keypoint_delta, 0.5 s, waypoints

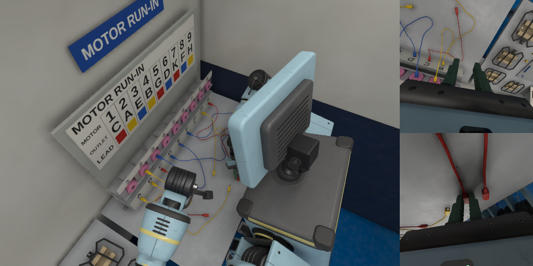R 195 1094 468, 11 87 -49, 98 0 21, 12. L -73 766 231, -9 100 3, -35 0 -94, 30. Base. Camera 1910, 0 83 57, 100 1 0

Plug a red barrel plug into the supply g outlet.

R499479506504502506482502498 L500500500 B500500500
